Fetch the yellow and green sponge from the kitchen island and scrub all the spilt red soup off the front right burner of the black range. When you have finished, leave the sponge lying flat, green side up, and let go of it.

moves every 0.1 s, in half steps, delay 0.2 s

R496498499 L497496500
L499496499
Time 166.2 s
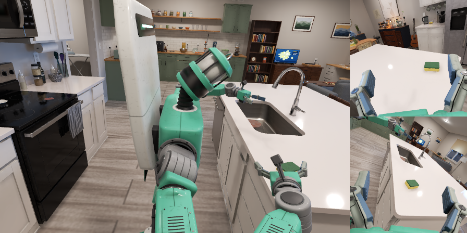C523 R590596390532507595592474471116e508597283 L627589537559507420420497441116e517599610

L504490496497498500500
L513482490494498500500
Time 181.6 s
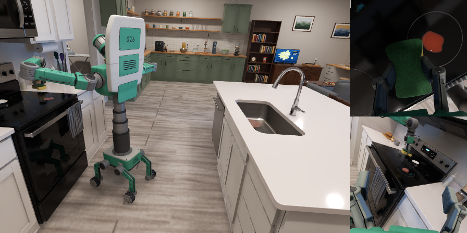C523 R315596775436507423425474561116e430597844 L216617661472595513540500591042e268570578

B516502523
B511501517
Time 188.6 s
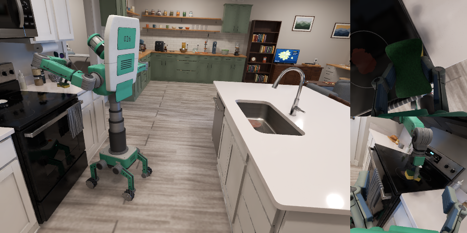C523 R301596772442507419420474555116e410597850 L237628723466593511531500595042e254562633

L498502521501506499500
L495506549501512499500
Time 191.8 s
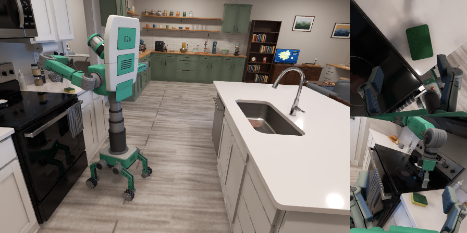C523 R301596772442507419420474555116e410597850 L238624741473595518553499585093e256565647

L503496497
hold
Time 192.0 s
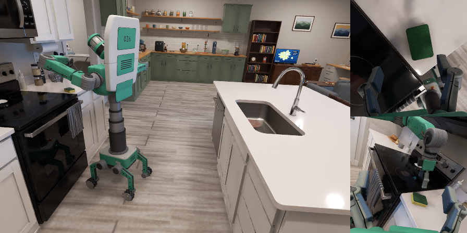C523 R301596772442507419420474555116e410597850 L238624742473595517552500585093e256565647

hold
hold
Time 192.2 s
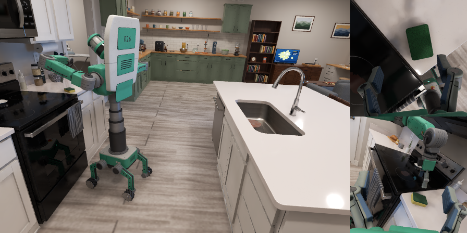C523 R301596772442507419420474555116e410597850 L238624741473595517552500585093e256565647

hold
hold
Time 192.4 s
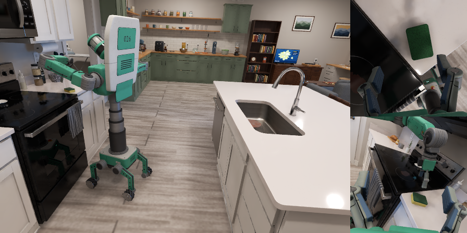C523 R301596772442507419420474555116e410597850 L238624741473595517552500585093e256565647

hold
hold
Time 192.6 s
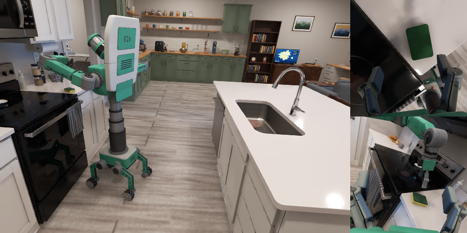C523 R301596772442507419420474555116e410597850 L238624741473595517553500585093e256565647

hold
hold
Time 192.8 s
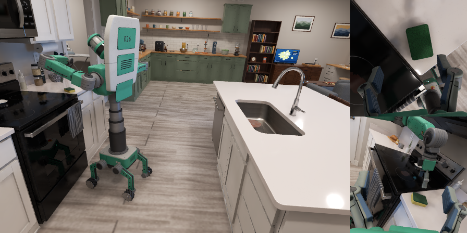C523 R301596772442507419420474555116e410597850 L238624741473595517553500585093e256565647

hold
hold
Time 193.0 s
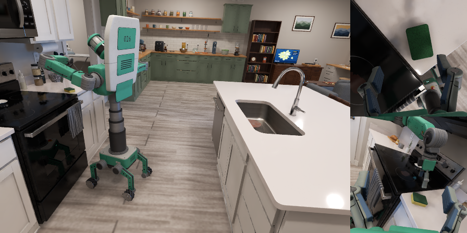C523 R301596772442507419420474555116e410597850 L238624741473595517553500585093e256565647

hold
hold
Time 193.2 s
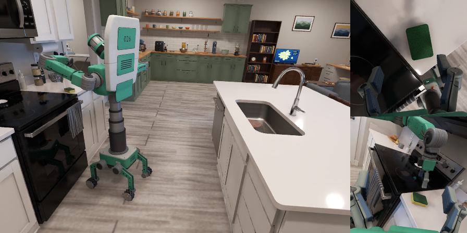C523 R301596772442507419420474555116e410597850 L238624741473595517553500585093e256565647

done
